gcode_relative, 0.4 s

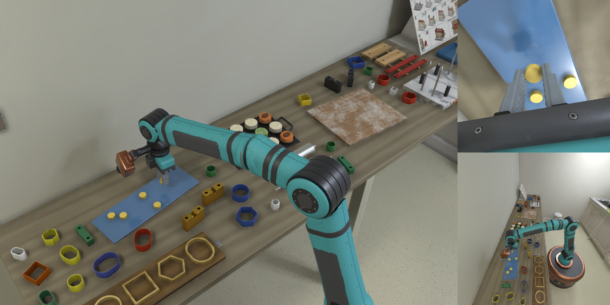R 796 -129 63, 0 0 -100, -88 47 0, 22. Camera 78 742 1181, 35 -65 -67, -88 -48 0

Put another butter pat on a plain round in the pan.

G91 G1 X-44.9 Y-76.4 Z11.6 A0.0 B0.0 C0.0 S21.2
